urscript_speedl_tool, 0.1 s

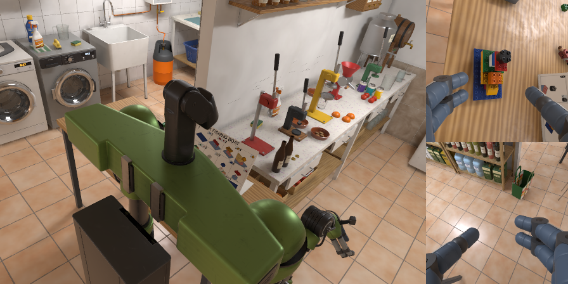R 576 870 682, 70 70 -13, -20 2 -98, 43, tips 0 -30 145, 12 30 146, -12 30 146. L -200 1055 1235, -9 80 59, 65 -40 65, 69, tips 0 44 145, 12 -43 147, -12 -43 146. Base. Camera 1259, 7 58 81, 99 -12 0

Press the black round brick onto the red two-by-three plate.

speedl(in_tool([0.000, 0.000, 0.000, 0.00, 0.00, 0.00]), a=5) # right
rq_move(169) # right
set_thumb([0.000, 0.000, 0.000]) # right
set_index([0.000, 0.000, 0.000]) # right
set_middle([0.000, 0.000, 0.000]) # right
speedl(in_tool([0.002, -0.001, -0.005, -0.01, 0.04, 0.00]), a=5) # left
rq_move(114) # left
set_thumb([0.000, 0.000, 0.000]) # left
set_index([0.000, 0.000, 0.000]) # left
set_middle([0.000, 0.000, 0.000]) # left
set_base([0.000, 0.000, 0.00])
